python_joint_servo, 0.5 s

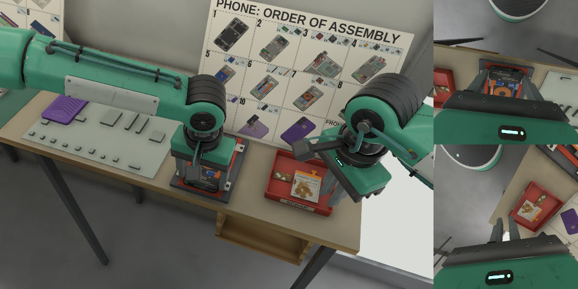R joints 127 82 -112 129 -77 98 -66, 401 -393 110, 0 0 -100, 92 39 0, 13. L joints 107 -5 -106 89 108 -74 71, 480 -166 31, 1 0 -100, 30 95 0, 78. Torso joints 527. Camera 97 -178 594, 64 -2 -77, 2 -100 5
right.servo_j([2.221, 1.433, -1.957, 2.250, -1.346, 1.718, -1.157])
right.gripper.move(0.013)
left.servo_j([1.875, -0.092, -1.842, 1.548, 1.883, -1.290, 1.247])
left.gripper.move(0.078)
torso.move(0.527)

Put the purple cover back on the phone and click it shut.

right.servo_j([2.221, 1.432, -1.958, 2.251, -1.346, 1.717, -1.156])
left.servo_j([1.892, -0.048, -1.822, 1.560, 1.896, -1.317, 1.219])
